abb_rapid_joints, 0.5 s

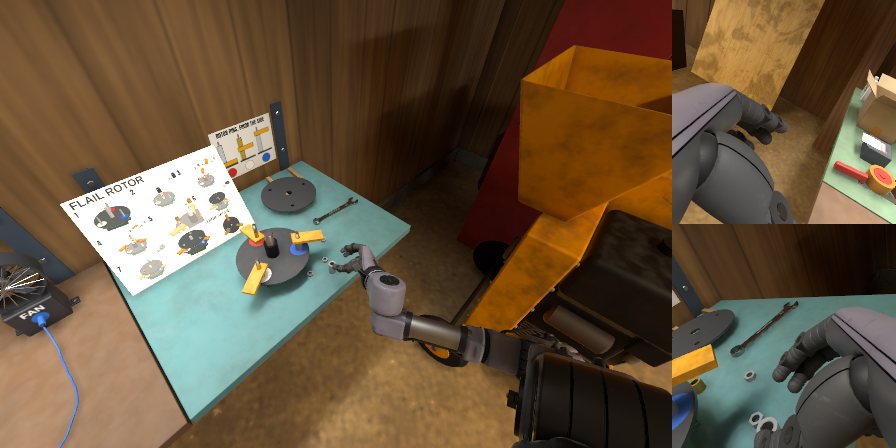R joints -21 38 110 -26 -53 142, 458 -510 80, 82 5 -57, 7 -100 2, 42, tips 15 18 125, 23 76 126, 5 75 125, -11 40 66, -27 37 59. L joints 46 6 103 -55 -106 98, 537 460 402, 71 41 -57, 50 -87 0, 96, tips 15 12 123, 26 -105 124, 5 -106 125, -16 -106 122, -40 -102 103. Torso joints 459. Base. Head -58 45. Camera 203 -69 735, 37 -60 -71, -85 -53 0
T_ROB_R: MoveAbsJ [-21.3,38.0,109.8,-25.6,-52.9,142.0], vmax, fine, tool0;
T_ROB_R: g_MoveTo 42.3;
T_ROB_R: Set_thumb [15.2,18.0,124.7];
T_ROB_R: Set_index [23.1,75.6,125.8];
T_ROB_R: Set_middle [5.0,75.1,125.4];
T_ROB_R: Set_ring [-11.3,40.3,66.2];
T_ROB_R: Set_little [-26.9,37.1,59.4];
T_ROB_L: MoveAbsJ [45.7,6.0,103.4,-55.3,-106.0,98.5], vmax, fine, tool0;
T_ROB_L: g_MoveTo 96.0;
T_ROB_L: Set_thumb [15.0,12.0,123.1];
T_ROB_L: Set_index [25.9,-105.4,124.4];
T_ROB_L: Set_middle [5.0,-106.2,125.3];
T_ROB_L: Set_ring [-16.1,-106.4,121.7];
T_ROB_L: Set_little [-39.7,-102.0,103.2];
Set_torso [458.9];
Set_base [0.0,0.0,0.0];
Set_head [-58.2,44.9];

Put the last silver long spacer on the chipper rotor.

T_ROB_R: MoveAbsJ [-20.5,33.0,104.1,-32.6,-48.0,147.7], vmax, fine, tool0;
T_ROB_R: g_MoveTo 38.0;
T_ROB_R: Set_thumb [15.2,20.6,124.2];
T_ROB_R: Set_index [23.1,72.7,125.3];
T_ROB_R: Set_middle [5.0,73.0,125.2];
T_ROB_R: Set_ring [-11.3,40.5,66.0];
T_ROB_R: Set_little [-26.9,37.1,59.3];
T_ROB_L: Set_thumb [15.0,11.9,123.1];
Set_base [-0.1,0.0,0.0];
